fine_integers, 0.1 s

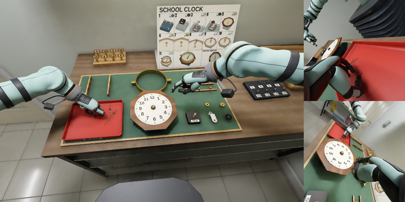R 448 -168 132, 0 0 -100, 50 87 0, 0, tips 28 66 79, 24 92 102, 5 33 54. L 451 199 18, 0 -1 -100, 30 95 -1, 13, tips 14 -21 91, 14 -57 92, 5 -37 60. Base. Head -5 46. Camera 148 -7 519, 58 -6 -81, -8 -100 1
44775,-16846,13248,8056,30327,61,0,2766,6575,7940,2399,9194,10167,451,3340,5356,45092,19892,1814,-4827,-31014,120,1321,1421,-2136,9054,1450,-5739,9191,517,-3694,6031,0,0,0,-860,8015

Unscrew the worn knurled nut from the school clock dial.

44770,-16853,13243,8055,30326,56,0,2748,6593,7968,2418,9142,10204,449,3342,5346,45006,18923,4164,-5771,-30841,125,1314,1408,-2133,9053,1455,-5776,9188,518,-3714,6090,5,9,0,-858,8015
